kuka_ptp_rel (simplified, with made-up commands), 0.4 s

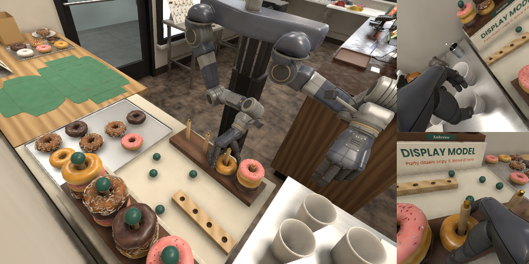R joints -86 34 22 78 -55 -89 105, 372 212 53, 31 39 -86, 78 -62 0, 94, tips 15 -8 124, 23 101 126, 6 101 126, -10 42 59, -22 41 53. L joints 98 76 -53 100 84 -91 -5, 375 485 258, 0 0 -100, -100 0 0, 39, tips 15 -20 125, 24 -74 125, 6 -74 125, -10 -40 66, -21 -39 59. Torso joints 582. Base. Camera 868 415 689, -60 -42 -68, -64 76 9

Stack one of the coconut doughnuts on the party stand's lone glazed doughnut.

R: PTP_REL {A1 0.23, A2 5.23, A3 -1.81, A4 4.57, A5 -1.78, A6 -6.89, A7 -6.83}
R: GRIP(96.0)
R: SET_thumb({thumb_x -0.1, thumb_y -1.0, thumb_z -0.2})
R: SET_index({index_x 0.0, index_y 2.4, index_z -0.7})
R: SET_middle({middle_x 0.0, middle_y 0.9, middle_z -0.8})
R: SET_ring({ring_x 0.1, ring_y -0.6, ring_z 5.1})
R: SET_little({little_x -0.1, little_y -0.7, little_z 1.8})
L: GRIP(39.5)
